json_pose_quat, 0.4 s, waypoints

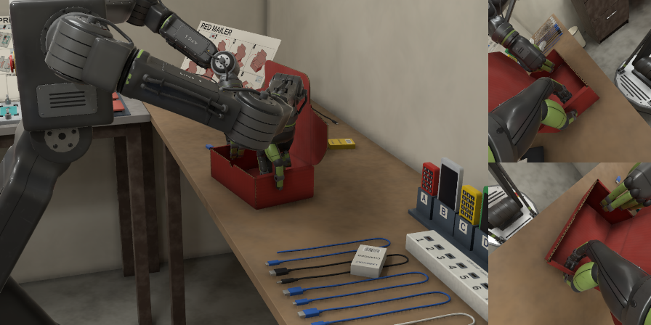R 459 -41 847, 6 -43 -90, -13 89 -44, 7, tips 14 36 122, 21 56 123, 7 59 123, -10 43 56, -22 42 51. L 423 180 854, 0 0 -100, -3 100 0, 11, tips 17 -36 122, 22 -62 124, 7 -60 123, -10 -43 56, -22 -42 51. Base. Camera -50 -1480 1471, 27 90 -35, 96 -29 -1
{"right": {"position": [0.459, -0.041, 0.847], "rotation": [0.013, -0.069, 0.972, -0.225], "gripper": 0.007, "thumb": [0.014, 0.036, 0.122], "index": [0.021, 0.056, 0.123], "middle": [0.007, 0.059, 0.123], "ring": [-0.010, 0.043, 0.056], "little": [-0.022, 0.042, 0.051]}, "left": {"position": [0.423, 0.180, 0.854], "rotation": [0.002, -0.016, 1.000, 0.001], "gripper": 0.011, "thumb": [0.017, -0.036, 0.122], "index": [0.022, -0.062, 0.124], "middle": [0.007, -0.060, 0.123], "ring": [-0.010, -0.043, 0.056], "little": [-0.022, -0.042, 0.051]}, "base": [0.000, 0.000, 0.000]}

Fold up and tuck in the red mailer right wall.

{"right": {"position": [0.457, -0.043, 0.843], "rotation": [0.011, -0.071, 0.968, -0.239], "gripper": 0.001, "thumb": [0.020, 0.072, 0.103], "index": [0.020, 0.043, 0.117], "middle": [0.005, 0.041, 0.113], "ring": [-0.010, 0.044, 0.056], "little": [-0.021, 0.042, 0.051]}, "left": {"position": [0.422, 0.179, 0.891], "rotation": [0.006, -0.046, 0.998, -0.032], "gripper": 0.029, "thumb": [0.016, -0.024, 0.124], "index": [0.023, -0.069, 0.126], "middle": [0.007, -0.068, 0.125], "ring": [-0.010, -0.040, 0.063], "little": [-0.021, -0.039, 0.058]}}
